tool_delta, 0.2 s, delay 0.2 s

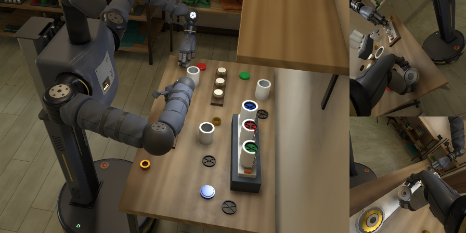R -11 1003 1047, -1 100 2, -31 -3 95, 45, tips 16 14 124, 24 74 125, 6 74 125, -10 43 56, -22 42 51. L 48 1060 1430, 0 100 -1, 20 1 98, 48, tips 15 -15 124, 23 -78 125, 6 -77 125, -10 -40 63, -21 -39 57. Base. Camera 1075, 0 71 70, 100 0 0

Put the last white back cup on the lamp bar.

R499501501500500500485t501515498i500492499m500493498r500500500l500500500 L501499493501500500484t501485499i500505500m500507499r500499496l500499496 B500500500
